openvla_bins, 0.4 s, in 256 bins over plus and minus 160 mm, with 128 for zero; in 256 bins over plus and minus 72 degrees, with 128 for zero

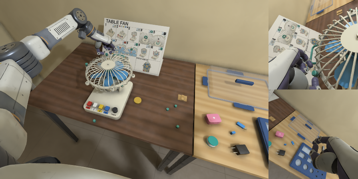R 498 121 166, 0 64 77, 29 -74 61, 0, tips 33 78 94, 29 110 121, 5 41 64, -10 38 59, -22 37 54. L -155 -199 751, 0 64 77, -97 18 -14, 14, tips 17 -26 107, 17 -68 108, 7 -43 74, -10 -40 64, -21 -39 59. Base. Head 17 50. Camera 630, 0 -64 -77

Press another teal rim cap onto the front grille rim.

128 128 128 128 128 128 0 128 128 128 128 128 128 128 128 128 128 128 128 128 128 128 128 114 111 128 128 128 38 128 128 128 128 128 128 129 128 129 128 128 129 128 128 128 128 128 128 128 128
